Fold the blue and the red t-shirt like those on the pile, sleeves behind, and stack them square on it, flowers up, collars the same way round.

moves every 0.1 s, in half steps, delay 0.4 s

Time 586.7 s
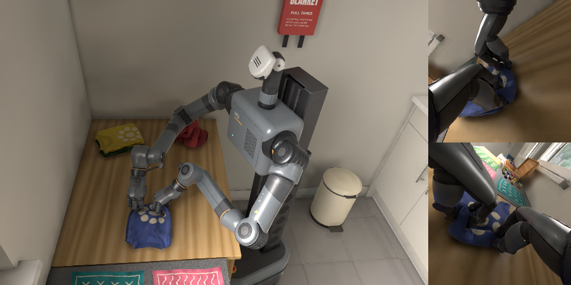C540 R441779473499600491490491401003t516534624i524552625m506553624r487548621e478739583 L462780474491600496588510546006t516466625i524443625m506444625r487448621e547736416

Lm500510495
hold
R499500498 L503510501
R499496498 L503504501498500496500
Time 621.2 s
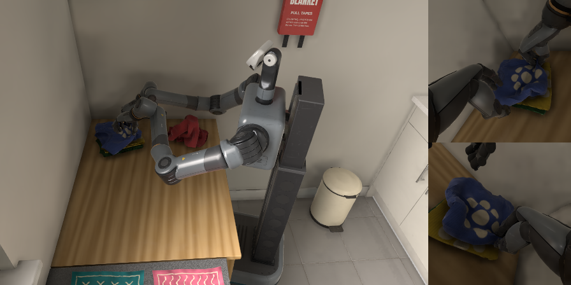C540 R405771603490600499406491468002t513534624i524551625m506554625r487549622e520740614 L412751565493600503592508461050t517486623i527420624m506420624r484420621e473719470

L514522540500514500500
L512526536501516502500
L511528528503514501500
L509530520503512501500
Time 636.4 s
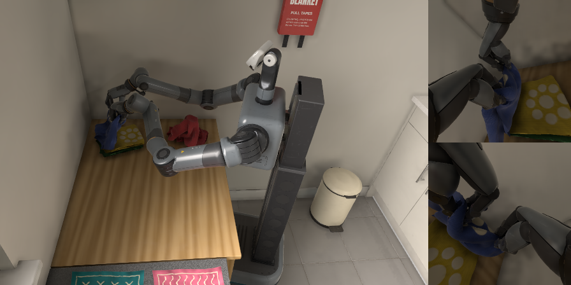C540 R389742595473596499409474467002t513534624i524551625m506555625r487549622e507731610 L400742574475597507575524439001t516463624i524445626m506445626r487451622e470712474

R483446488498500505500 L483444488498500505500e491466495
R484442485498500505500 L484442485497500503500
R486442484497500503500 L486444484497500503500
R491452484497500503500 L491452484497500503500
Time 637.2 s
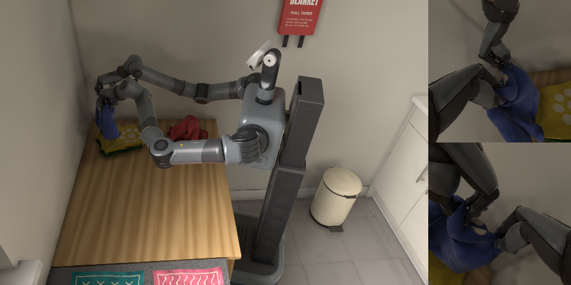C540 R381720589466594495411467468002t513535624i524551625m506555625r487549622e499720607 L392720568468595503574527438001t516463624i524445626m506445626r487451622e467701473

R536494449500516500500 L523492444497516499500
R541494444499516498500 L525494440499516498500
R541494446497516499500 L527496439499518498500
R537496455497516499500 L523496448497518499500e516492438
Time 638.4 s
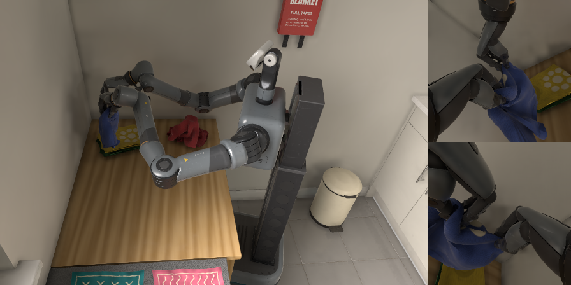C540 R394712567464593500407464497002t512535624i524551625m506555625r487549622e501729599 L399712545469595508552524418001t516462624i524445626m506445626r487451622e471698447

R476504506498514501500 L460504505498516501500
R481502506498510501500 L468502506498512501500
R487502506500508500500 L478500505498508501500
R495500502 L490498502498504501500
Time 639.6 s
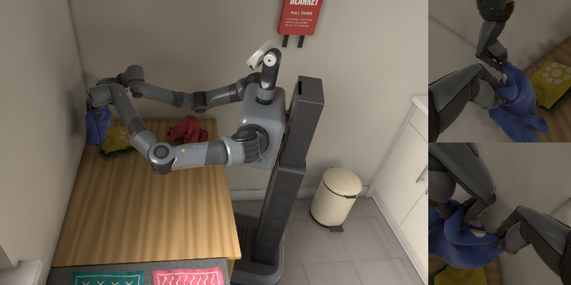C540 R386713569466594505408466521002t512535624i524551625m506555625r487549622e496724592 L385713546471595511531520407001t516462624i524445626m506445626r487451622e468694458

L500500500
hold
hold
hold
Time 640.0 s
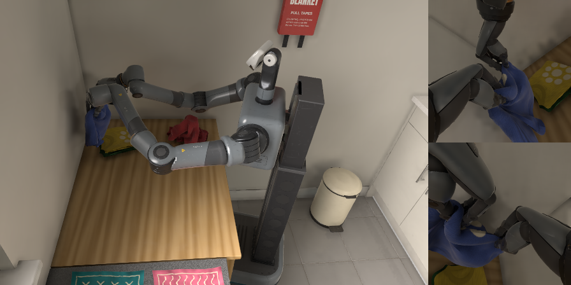C540 R386713569466594505408466521002t512535624i524551625m506555625r487549622e496724592 L385713546471595511531520407001t516462624i524445626m506445626r487451622e468694458

hold
hold
hold
hold
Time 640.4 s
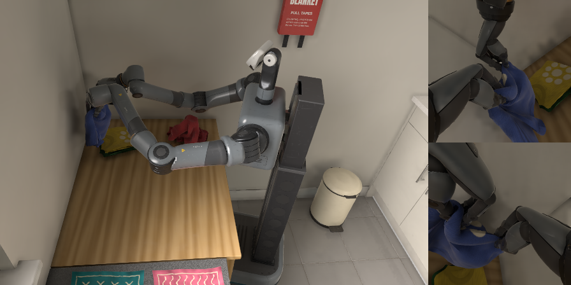C540 R386713569466594505408466521002t512535624i524551625m506555625r487549622e496724592 L385713546471595511531520407001t516462624i524445626m506445626r487451622e468694458

hold
hold
hold
hold
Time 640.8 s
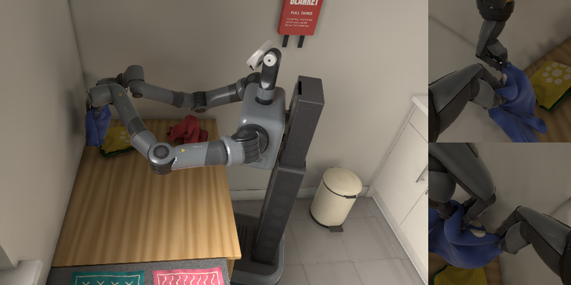C540 R386713569466594505408466521002t512535624i524551625m506555625r487549622e496724592 L385713546471595511531520407001t516462624i524445626m506445626r487451622e468694458

hold
hold
B499500500
B492500500
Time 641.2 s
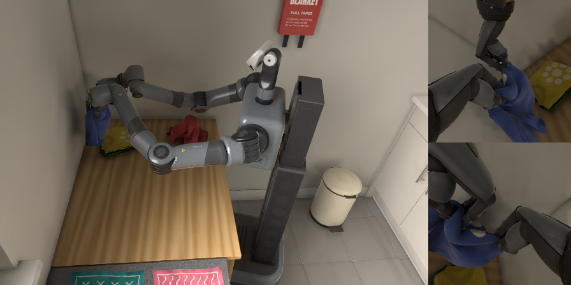C540 R386713569466594505408466521002t512535624i524551625m506555625r487549622e496724592 L385713546471595511531520407001t516462624i524445626m506445626r487451622e468694458

R502498499 B479500500
B466500500
B454500500
B446500501
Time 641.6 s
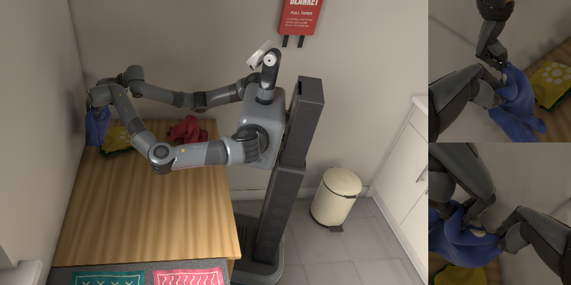C540 R386713569466594505408466521002t512535624i524551625m506555625r487549622e496724592 L385713546471595511531520407001t516462624i524445626m506445626r487451622e468694458

B440500501
B439500501
B440500500
B446500500
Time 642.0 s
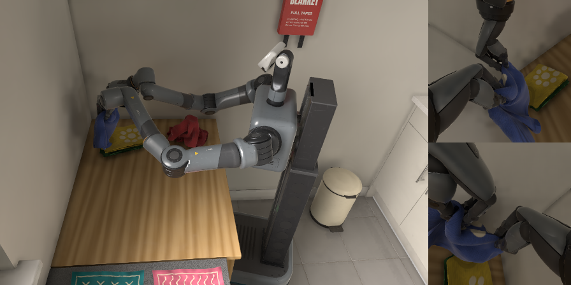C540 R401714566467594505408466521002t512535624i524551625m506555625r487549622e510724590 L400714543472595511531520407001t516462624i524445626m506445626r487451622e481694455

B454500500
B465500500
B477500500
B490500501
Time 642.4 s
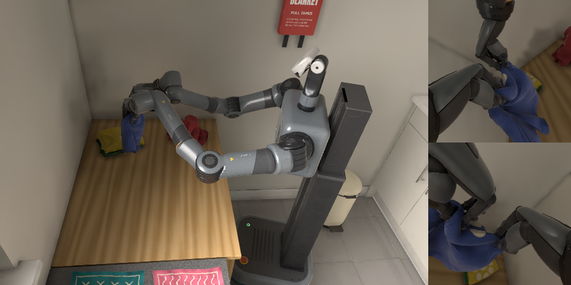C540 R428713561466594505408466520002t512535624i524551625m506555625r487549622e535724585 L427713538471595511531520407001t516462624i524445626m506445626r487451622e507694451

R492508501499500498500 B499500510
R492506501 B501500526
R498500496 L498502495 B501500545
R504494489 B500500558
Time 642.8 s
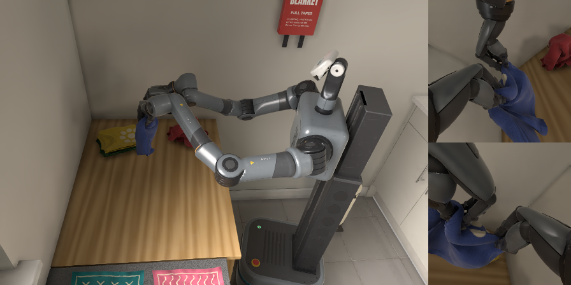C540 R443712558466594505408465520002t512535624i524551625m506555625r487549622e551724582 L442712535471595511531520407001t516462624i524445626m506445626r487451622e523694448

L504494489 B500500564
B500500564
B500500557
B500500544
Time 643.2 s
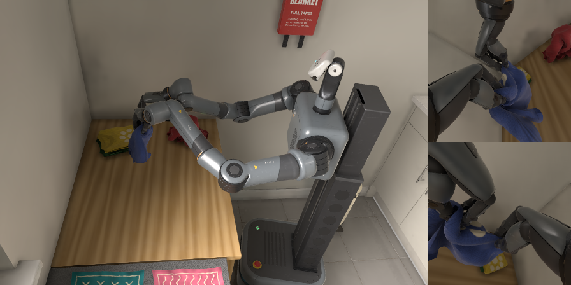C540 R438713542466594501407466512002t512535624i524551625m506555625r487549622e547724577 L438713519471595508540520410001t516462624i524445626m506445626r487451622e528694441

R502498504 L502498504 B500500527
L502498505 B500500510
R500500509 L500500509
hold
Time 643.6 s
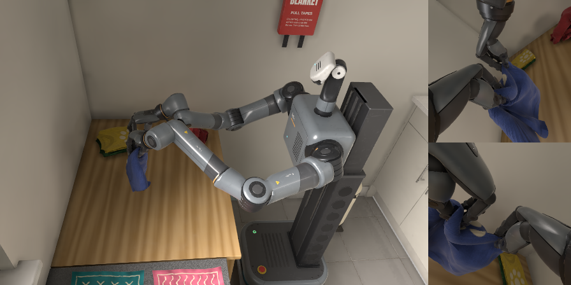C540 R435713506466594496406466495002t512535624i524551625m506555625r487549622e536723560 L441713483470595503555520419001t516462624i524445626m506445626r487451622e543694424

hold
R501498497
hold
hold
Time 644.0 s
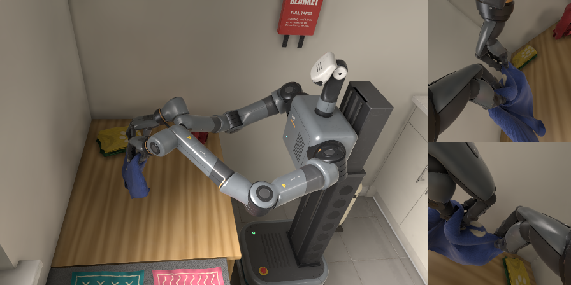C540 R436713501466594495406466492002t512535624i524551625m506555625r487549621e534723556 L442713478469595502558520421001t516462624i524445626m506445626r487451622e548694420

hold
hold
hold
hold
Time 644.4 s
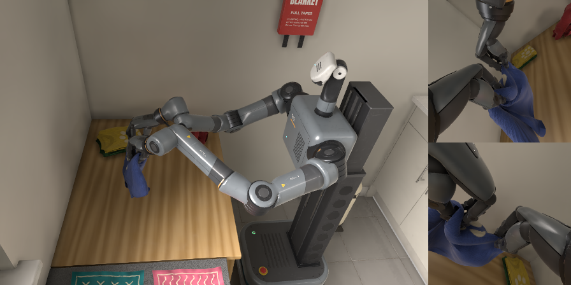C540 R436713501466594495406466492002t512535624i524551625m506555625r487549621e534724556 L442713479469595502558520421001t516462624i524445626m506445626r487451622e547694420

hold
hold
hold
hold
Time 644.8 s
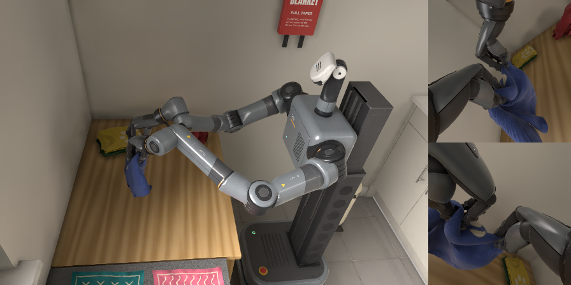C540 R436713501466594495406466492002t512535624i524551625m506555625r487549621e534724556 L442713479469595502558520421001t516462624i524445626m506445626r487451622e547694420

hold
hold
R501500502 L501500502
hold
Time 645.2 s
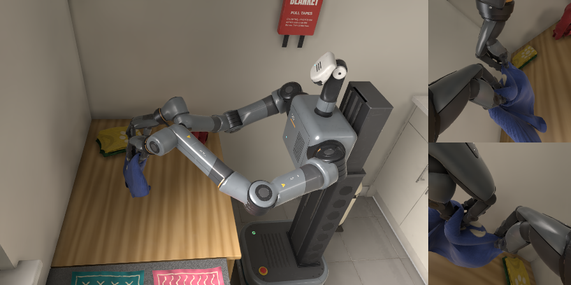C540 R436713501466594495406466492002t512535624i524551625m506555625r487549621e534724556 L442713479469595502558520421001t516462624i524445626m506445626r487451622e547694420

hold
hold
L500498500
hold
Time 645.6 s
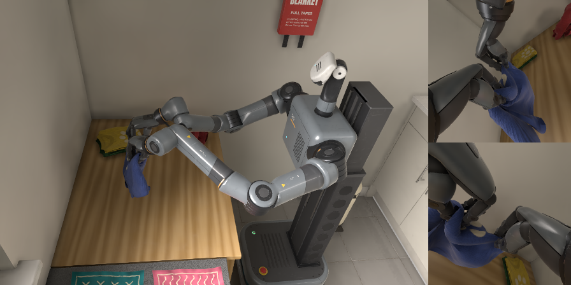C540 R436713501466594495406466492002t512535624i524551625m506555625r487549621e534724556 L442713479469595502558520421001t516462624i524445626m506445626r487451622e547694420

hold
hold
hold
hold
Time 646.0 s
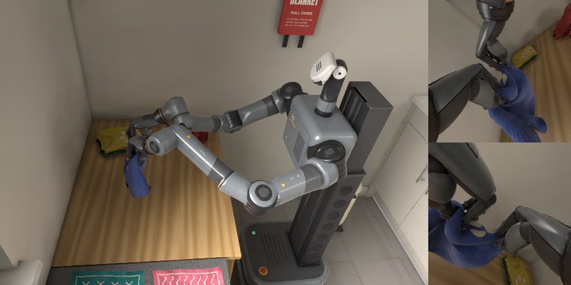C540 R436713501466594495406466492002t512535624i524551625m506555625r487549621e534724556 L442713479469595502558520421001t516462624i524445626m506445626r487451622e547694420

hold
hold
R500506500 L502506499
R502514499 L501516497
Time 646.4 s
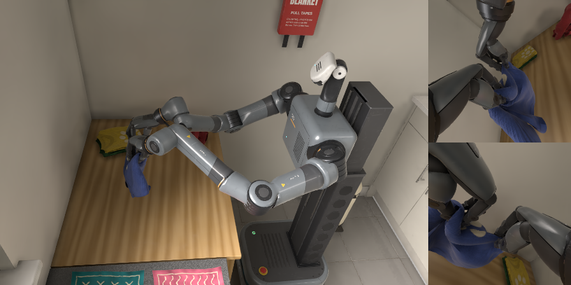C540 R436713501466594495406466492002t512535624i524551625m506555625r487549621e534724556 L442713479469595502558520421001t516462624i524445626m506445626r487451622e547694420

R502524499500502500500e503508512 L501526497500502500500
R502532499e504510514 L502532499
R503538501500502500500 L502536499500502500500
R504542500500502500500 L502540499500504500500
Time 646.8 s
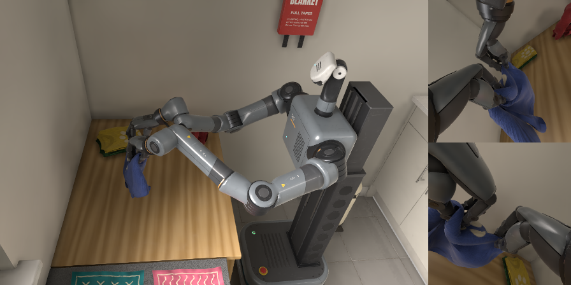C540 R436714501466594495406466492002t512535624i524551625m506555625r487549621e534724556 L442714479469595502558520421001t516462624i524445626m506445626r487451622e547694420

R506540499500502500500e508516512 L504540498
R508538499499504498500e507512516 L505538498500502500500
R514534502499504498500e511516510 L511534500499504498500
R521530503501504497500 L516530501501504497500
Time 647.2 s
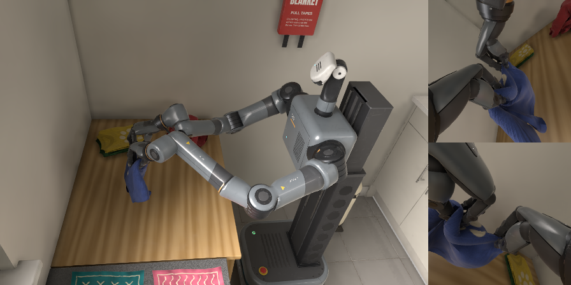C540 R436722501466594495406466494002t512535624i524551625m506555625r487549621e535727558 L442722478469595502556520420001t516462624i524445626m506445626r487451622e548698420

R529528506501504497500 L527530505500504496500
R534528507500502496500 L533528505500504496500
R538526507500502496500 L536526506
R540526506501504497500 L536526508501502497500
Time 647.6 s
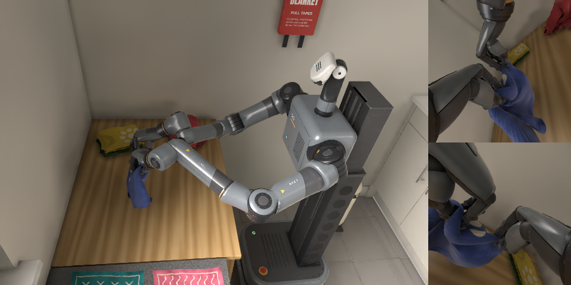C540 R439730501467594496406467496002t512535624i524551625m506555625r487549621e537730561 L444730478470595503554520418001t516462624i524445626m506445626r487451622e549701419

R538526507503504497500 L536528506500504496500
R533528505502504495500 L533528505502504495500
R531530506 L530528504502504495500
R530530504500502496500 L528530505500502496500
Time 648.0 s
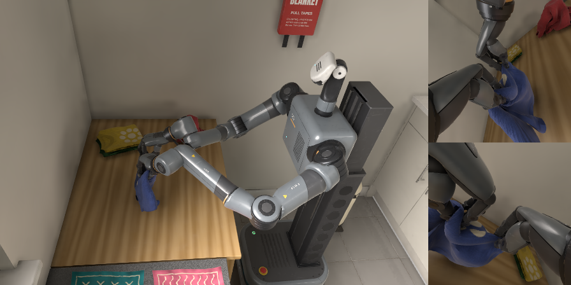C540 R446736502469595497405469498002t512535624i524551625m506555625r487549621e542736563 L451736480472596504553519417001t516462624i524445626m506445626r487451622e552705415

R530528504501502493500 L528530505500502496500
R530530504501502493500 L528530505500502496500
R528532505500502496500 L528530503500504496500
R528530505500502496500 L528530503502504495500
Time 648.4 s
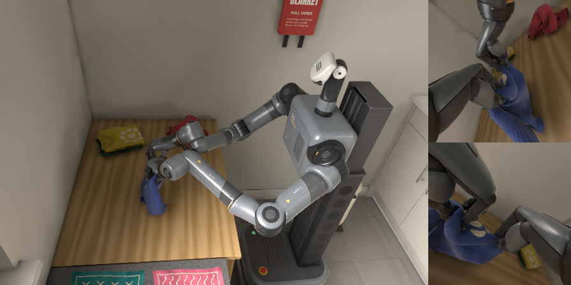C540 R454743504472596498404472500002t512535624i524551625m506555625r487549621e547741565 L457742481476597506551518416001t516462624i524445626m506445626r487451622e556709412

R531532506502502495500 L528532503501502493500
R530530504502504495500e517514512 L526532504499502494500
R528530505502504495500 L528530505500502496500e511506491
R528532505502502495500 L528530505500502496500
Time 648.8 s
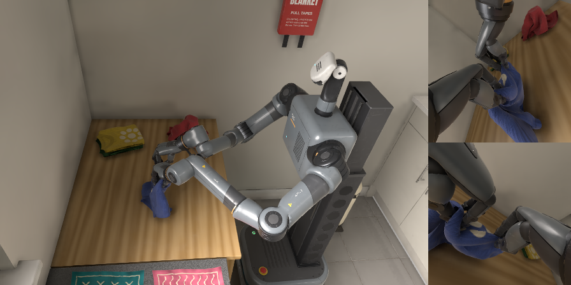C540 R460749505476597499403476502002t512535624i524551625m506555625r487549621e551745566 L464749482479598507550517415001t516462624i524445626m506445626r487451622e559712409

R530530504500502496500 L528530503500502496500
R530530504499500494500 L529532502502502495500
R530530504500500496500 L530530504502502495500
R528532505502500495500e530520498 L530532504500500496500
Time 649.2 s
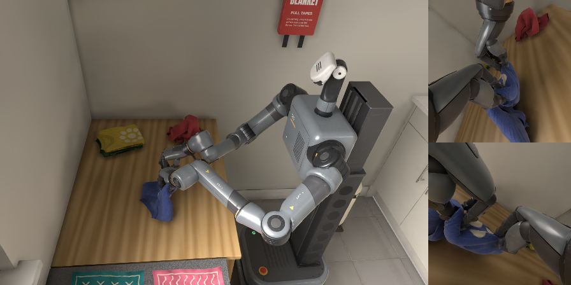C540 R467756506479598501402479504002t512535624i524551625m506555625r487549621e555749568 L470756483483598507550515414001t516462624i524445626m506445626r487451622e562714408

R528530505502500495500 L528530505500500496500
R530528504500500496500 L528530505499500494500
R530530504500500496500 L530530504499500494500
R530532504501500493500 L530530504500500496500
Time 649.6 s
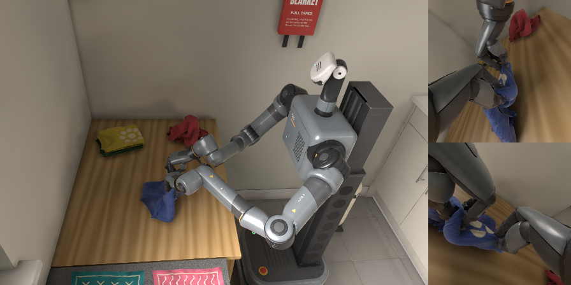C540 R474763507483598501402483504002t512535624i524551625m506555625r487549621e561752570 L476763483487599508549514414001t516462624i524445626m506445626r487451622e565717406

R529530502 L529530502500500496500
R529530502500500496500 L529530502502500495500
R526528504500500496500 L528528503502500495500
R521524503500500496500 L523524503
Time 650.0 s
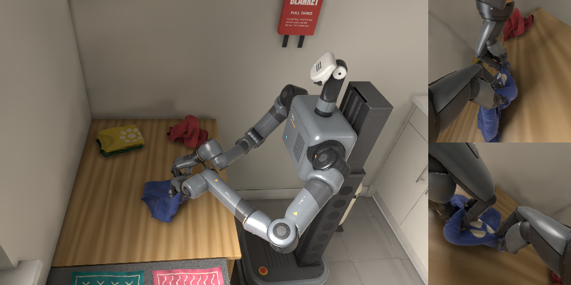C540 R480770508486599501401486504002t512535624i524551625m506555625r487549621e567756571 L483770485491599508550512414001t516462624i524445626m506445626r487451622e568719405

R517518503500500496500 L517518503499500498500
R513512500 L512512503
R507508501 L507506501
hold
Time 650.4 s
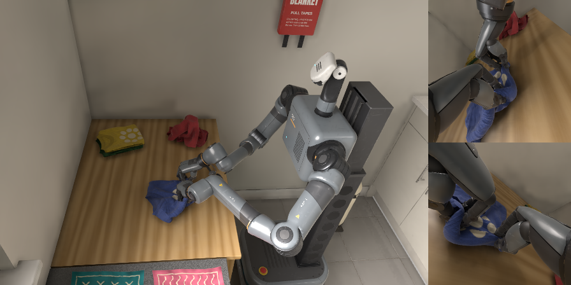C540 R486776508490599502401490504002t512535624i524551625m506555625r487549621e572758572 L489776485494599509550511414001t516462624i524445626m506445626r487451622e572722403

hold
L500502500
hold
R500500500
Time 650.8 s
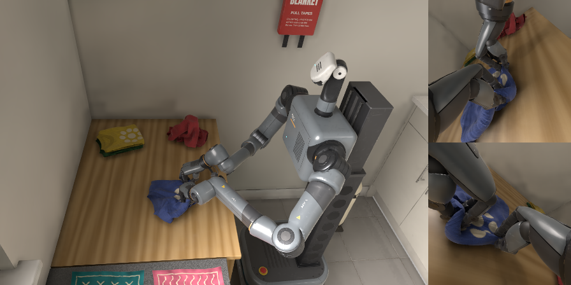C540 R488778508491600502400491504002t512535624i524551625m506555625r487548621e574759573 L491778485495599509550511414001t516462624i524445626m506445626r487452621e573723403

Rt508534485i498480491m500490495r500501500 Lt505467484i498522490m500513493r500499500
R504500500t506518493i500495497m500500498r499508501 L503500497t503483493i500507497m500502497r499492500
R506502499t505495499i502516501m500514499r498518501 L504500494t501507499i501489499m500485500r498482501
R506502499t505484500i502524500m500520500r498521500 L504500494t501520500i502481499m500481499r498474500
R506500499t504480500i502524499m500519500r498521499 L502500495t501523500i502481499m500482499r498479500
R507500501i502521496r499512499 L502500495i501485499r499489499
R507500501t500494500i501508499m500504500r499506499 L504500494t500506499i501494499r500496499
